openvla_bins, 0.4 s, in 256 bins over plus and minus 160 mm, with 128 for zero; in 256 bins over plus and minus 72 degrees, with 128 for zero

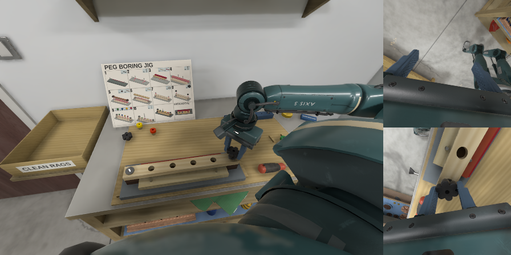R 141 81 495, 0 74 67, -73 -46 51, 40. L -558 283 1, 0 74 67, 81 -39 44, 110. Base. Head -36 42. Camera 500, 0 -74 -67

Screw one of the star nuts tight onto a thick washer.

128 128 128 128 179 174 120 128 128 128 128 128 128 255 128 128 128 128 128
